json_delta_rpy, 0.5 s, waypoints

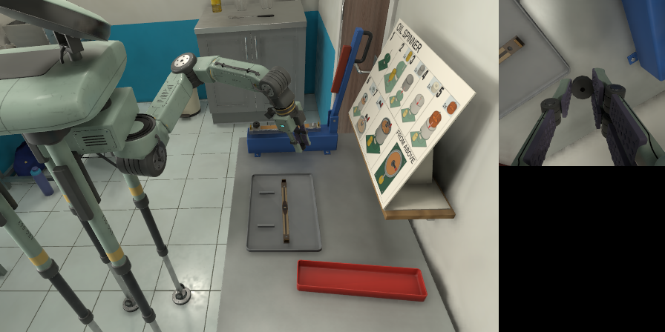R 704 106 127, 32 7 -95, 57 78 25, 23. Base. Camera 554 -779 778, -2 77 -63, 100 -4 -8

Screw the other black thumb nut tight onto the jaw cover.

{"arm": {"position": {"x": 9.3, "y": 105.8, "z": 33.6}, "rotation": {"roll": -5.3, "pitch": 8.5, "yaw": 31.0}, "grip": 0.16}, "base": {"forward": 0.0, "left": -0.1, "turn_left": 0.0}}
